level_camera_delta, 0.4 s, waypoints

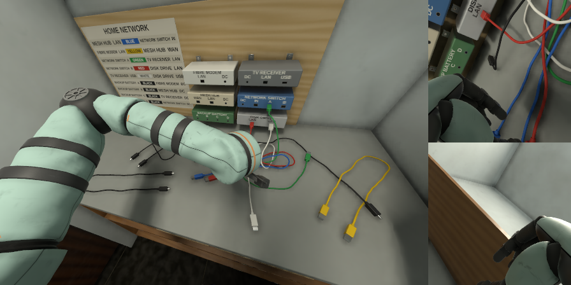R 304 -111 221, -11 -10 99, -47 -87 -14, 16, tips 13 20 105, 12 60 105, 5 36 62. L -8 356 254, -29 96 5, -17 0 -99, 15, tips 12 -20 104, 13 -59 105, 5 -36 62. Base. Head 17 27. Camera 416, -6 70 71, 100 9 0

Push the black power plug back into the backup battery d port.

R499499501500500500501t500499500i500500500m500500500 L500470520505545512501t500500500i500500500m501499499 B500500500
